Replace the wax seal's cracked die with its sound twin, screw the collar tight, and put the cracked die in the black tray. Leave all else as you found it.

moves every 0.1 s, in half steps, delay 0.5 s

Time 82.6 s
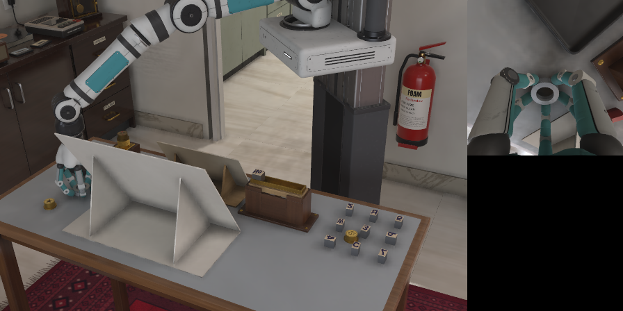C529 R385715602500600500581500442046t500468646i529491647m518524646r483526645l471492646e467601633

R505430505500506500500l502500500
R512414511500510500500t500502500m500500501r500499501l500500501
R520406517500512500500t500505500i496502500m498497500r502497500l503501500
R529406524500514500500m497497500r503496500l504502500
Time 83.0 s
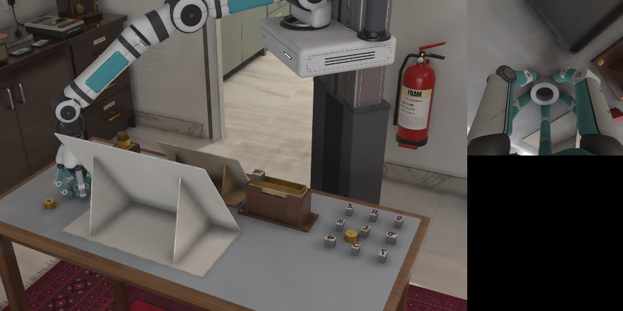C529 R385715602500600500581500442057t500462646i535489646m522529646r480529646l464489646e467600633

R539412532500516498500t500504500i496502500m497496500r503496500l505502500
R550422539500516498500i496501500m497497500l505501500
R563434546500516498500l505501500
R569448554500514498500t500504498i495501498m497496498r504495498l505502498
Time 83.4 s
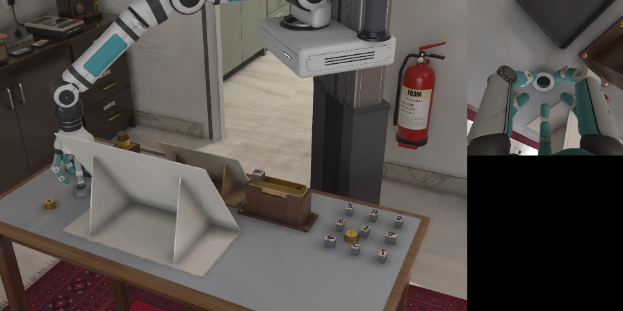C529 R386702603499600500579501438058t500463646i535488646m522530646r478530646l463488646e467585633

R574470557500514498500t500501500i499500500m500500501r501499500l501500500
R572494557500514498500t500501500i499501500m499499500r501498500l502501500
R559520545500510498500t500505498i492503497m495493497r505494497l508503497
R539538532500506500500t500501500i499500500m499498500r501499500l501501500
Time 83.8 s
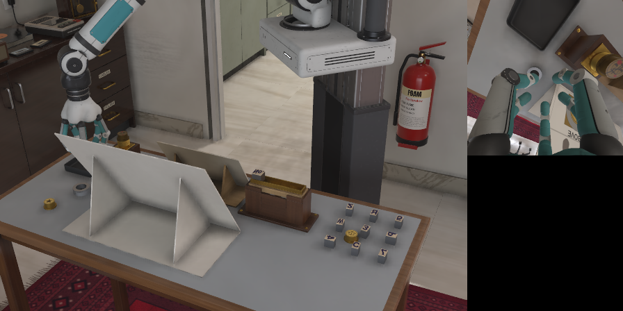C529 R394683609499600500571501430047t500469647i531490646m519526646r481526647l468490647e472561637

R520542517500504500500t500503501i498501501m498498501r502497501l502501501
R509534506t500505502i497501502m498497502r502496502l503501502
R503518503t500509501i492503501r502497501l508502501
R501506502t500505500i496501500m497496500r503496500l504501500
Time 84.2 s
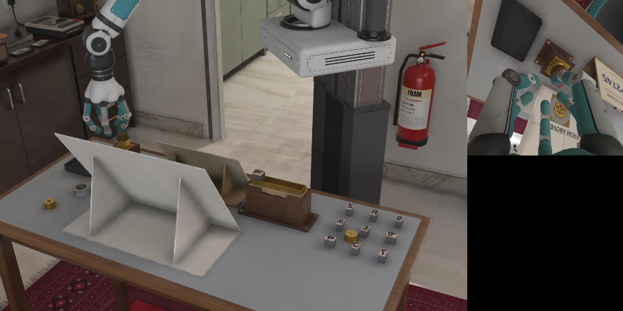C529 R410676620499600500563501423043t500470646i528491646m518524646r483523646l471490646e480544643

R501502502t500504500i495501500m497496500r501499500l505502500
Rt500505497i495502497m496495497r505494496l507502496
Rt500509495i489504494m493490494r508488493l513504493
Rt500511494i487504492m492488492r510486491l515505491
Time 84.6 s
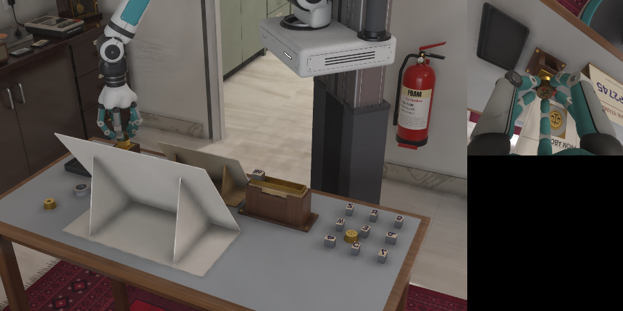C529 R415684624500600500561500421034t500475647i525492646m515521647r486519647l475492646e479545644

R501498502500502500500t500511494m491488492l515505492
R500480502500504500500t500511494i487504493r510486491l516505491
R497460505500506500500t500512494i486504492m490487491r511484490l517505491
R477452519500514500500t500511494i487504492m491488491r510485490l516505491
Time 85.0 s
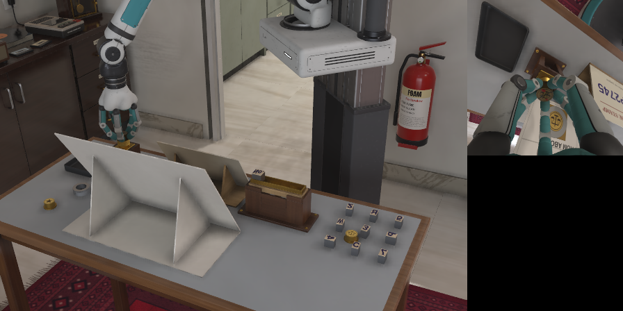C529 R415684624500600500561501421026t500480647i519494646m512517647r487518647l479494647e479545644

R450458535500524500500t500512494i486505492m490487491r510484490l517505491
R433488547500530500500t500514492i484505490m489486489r511482488l519506488
R428524550500532500500t500515492i481506489m487484488r513481487l521507487
R431550547500534500500t500516491i480506488m487483487r513480486l522507486
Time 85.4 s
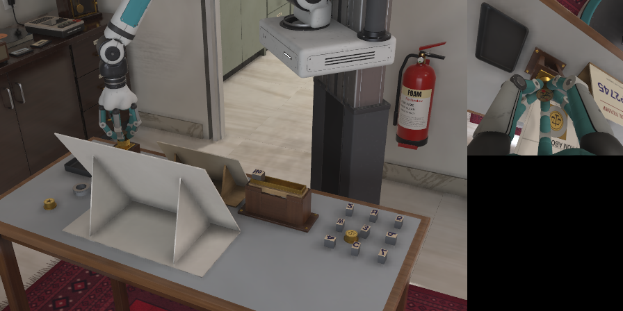C529 R415683624500600500560500420023t500481646i518494645m512516646r488517646l480494646e480545644

R436558542500536500500
R445566538500534500500
R450570535500532502500
R462570528500528502500
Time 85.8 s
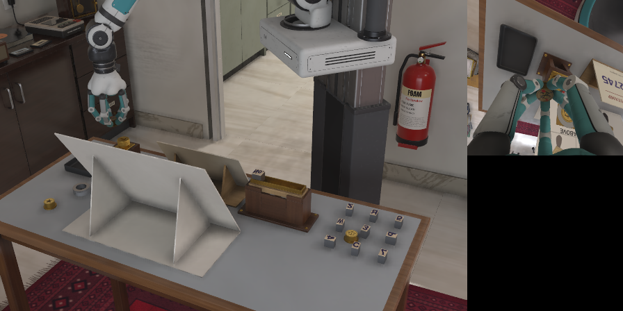C529 R406675630500600500546501411023t500481646i518494645m512516646r488517646l480494646e479544648

R472562520500520502500
R485548511500514502500
R492534506500508502500
R499520504501504502500
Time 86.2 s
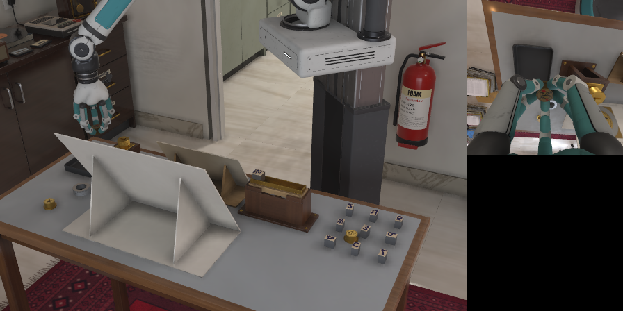C529 R392687639501600500522500403023t500481646i518494645m512516646r488517646l481494646e469560652

hold
hold
hold
hold
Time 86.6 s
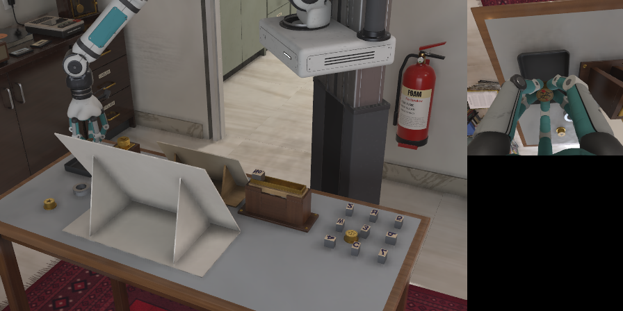C529 R385701644501600500506500400023t500481646i518494645m512516646r488517646l481494646e464575654

hold
R500500500i481507488m486484487r512479485
hold
R502500499
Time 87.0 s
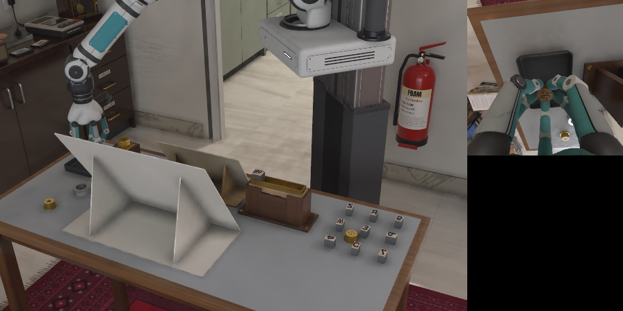C529 R385703644500600501504501400023t500481646i518494645m512516646r488517646l481494646e463577654

hold
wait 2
R501520502
R501538502
R501546502
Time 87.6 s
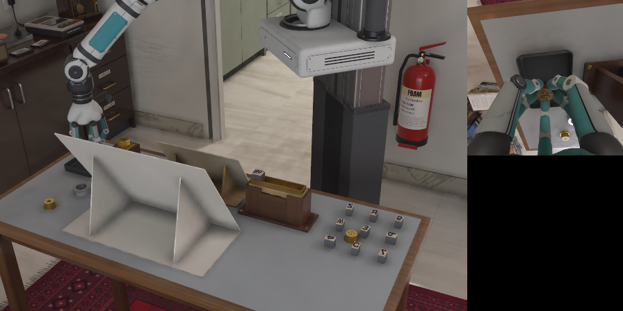C529 R385703644500600501504501400023t500481646i518494645m511516646r488516646l481494646e463577654

R500542500t500512494i485505492m489487491r510484490l517505491
R502532500t500504498i495502497m496495497r503494497l506502497
R502520500t500499500i501500500m500501500r500501500l499500500
R500508502
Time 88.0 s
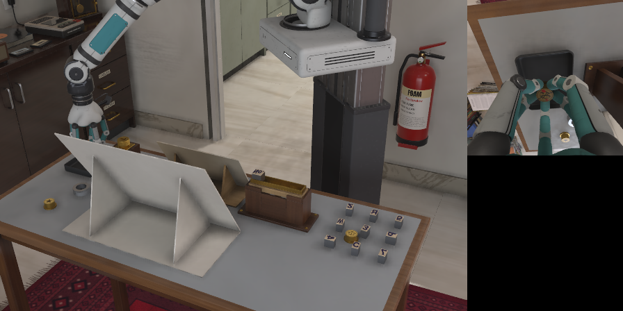C529 R385706644500600501504501400023t500481646i518494645m511516646r488516646l481494646e463578654

Ri501500500m501501500r500501500
R502504500t500500499r499500500l500500499
Rt500497500i503499500m502502500r498502500l497499500
Rt500493500i506498500m503505500r496504500l494498500
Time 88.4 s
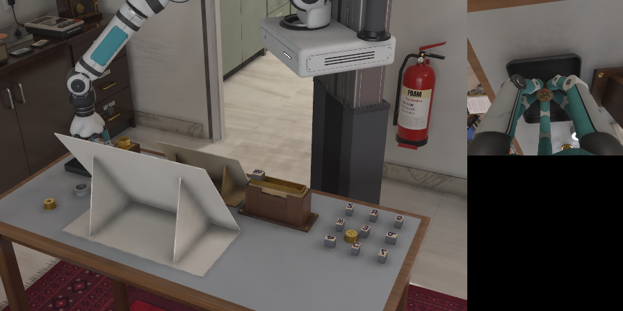C529 R385714644500600501504501400024t500480646i518494645m512516646r488517646l480493646e462585654

Rt500493500m503505500r496505499
R501500502t500496500i504499501m502503500r498503500l497499500
R501484502i502499501
R502462500t500498501i503499501m502502501r499502501l497499501
R502436500498508500500t500495500i506498500m504505500r497504500l495498500
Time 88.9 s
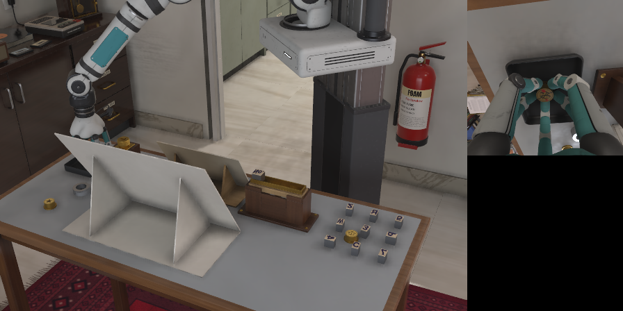C529 R385714644500600501504501400028t500478646i520494646m513518646r486519646l478493646e462586654

R504420499498518500500t500492500i509497500m505507500r495507500l492497500
R504416499500526500500t500490500i510497500m506509500r494508500l490497500
R507422498500530500500t500490500i510497500m506509500r494509500l490497500
R509430496500532498500r496506500
